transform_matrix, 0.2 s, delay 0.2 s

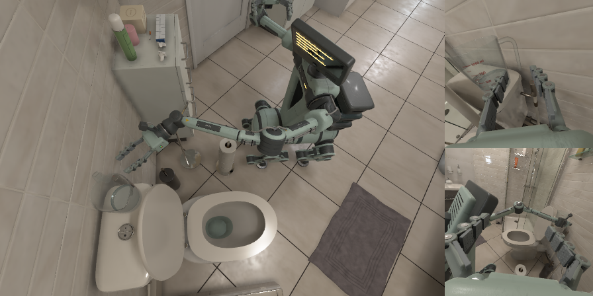R 319 -83 1039, 8 99 -7, 100 -8 -4, 116. L 883 392 829, 80 55 -25, 57 -82 0, 51. Camera 575 661 1518, -6 -41 -91, -100 7 3
right matrix: 0.044 0.996 0.082 0.319 0.067 -0.085 0.994 -0.083 0.997 -0.038 -0.070 1.039; gripper: 0.116
left matrix: 0.203 0.570 0.796 0.883 0.141 -0.822 0.552 0.392 0.969 0.000 -0.247 0.829; gripper: 0.051

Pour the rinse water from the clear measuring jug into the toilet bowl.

right matrix: 0.044 0.996 0.081 0.319 0.066 -0.084 0.994 -0.083 0.997 -0.038 -0.070 1.039
left matrix: 0.206 0.548 0.811 0.904 0.136 -0.837 0.531 0.409 0.969 0.001 -0.247 0.814; gripper: 0.030
